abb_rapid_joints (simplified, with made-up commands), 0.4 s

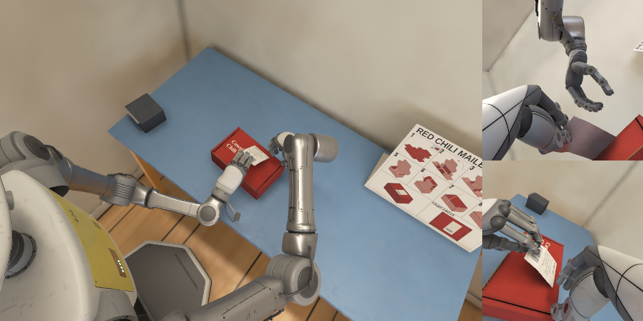R joints 58 23 -42 79 78 -76 -33, 691 2 955, -4 0 -100, 9 100 -1, 30, tips 15 27 134, 25 74 135, 7 74 135, -11 74 131. L joints 14 7 -49 86 -91 -74 85, 601 66 946, 81 44 -38, -41 -2 -91, 0, tips 18 -45 134, 25 -58 135, 7 -57 136, -11 -55 130. Torso joints 782. Base. Camera 282 -260 1828, 30 34 -89, 79 -61 3
T_ROB_R: MoveAbsJ [58.3,23.2,-42.2,78.8,78.1,-75.9,-32.8], v10, fine, tool0;
T_ROB_R: g_MoveTo 30.2;
T_ROB_R: Set_thumb [14.7,27.4,134.2];
T_ROB_R: Set_index [25.1,73.5,135.4];
T_ROB_R: Set_middle [6.6,73.9,135.3];
T_ROB_R: Set_ring [-11.4,74.4,131.3];
T_ROB_L: MoveAbsJ [13.7,6.6,-49.2,85.8,-90.8,-74.5,85.0], v10, fine, tool0;
T_ROB_L: g_MoveTo 0.0;
T_ROB_L: Set_thumb [17.7,-45.3,133.7];
T_ROB_L: Set_index [24.8,-57.7,135.0];
T_ROB_L: Set_middle [6.6,-57.3,135.7];
T_ROB_L: Set_ring [-11.2,-55.1,130.2];
Set_torso [781.8];
Set_base [0.0,0.0,0.0];

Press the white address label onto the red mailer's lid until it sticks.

T_ROB_R: MoveAbsJ [60.8,17.3,-44.2,71.4,80.6,-76.9,-41.4], v150, fine, tool0;
T_ROB_R: g_MoveTo 30.7;
T_ROB_R: Set_thumb [14.6,27.2,134.2];
T_ROB_R: Set_index [25.1,73.7,135.5];
T_ROB_R: Set_middle [6.6,74.2,135.6];
T_ROB_R: Set_ring [-11.5,74.9,131.4];
T_ROB_L: MoveAbsJ [11.3,6.1,-49.9,85.1,-89.9,-74.4,85.3], v80, fine, tool0;
T_ROB_L: Set_thumb [12.7,-56.3,129.7];
T_ROB_L: Set_index [23.7,-51.4,132.3];
T_ROB_L: Set_middle [6.6,-54.0,133.9];
T_ROB_L: Set_ring [-11.2,-54.5,129.9];
Set_base [0.2,-0.1,0.0];
